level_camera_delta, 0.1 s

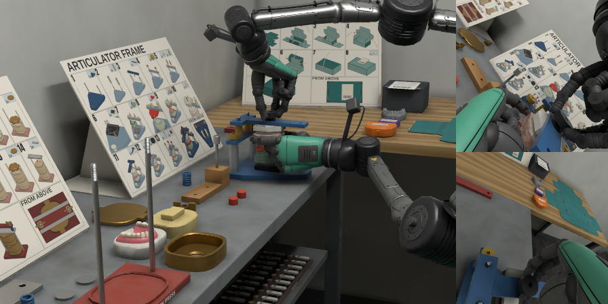R 85 342 1545, 0 100 1, 72 -1 70, 21, tips 14 29 124, 24 66 125, 6 65 125, -10 43 56, -22 42 51. L 85 393 1537, -49 1 87, 87 0 49, 43, tips 14 -8 124, 14 -86 125, 6 -45 63, -10 -43 56, -22 -42 51. Base. Camera 479, 0 27 96, 100 1 0

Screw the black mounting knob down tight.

R500500500500499500485t502511497i499494499m500495498r500500500l500500500 L500499500500500500485t503481498i502519499m500500500r500500500l501500500
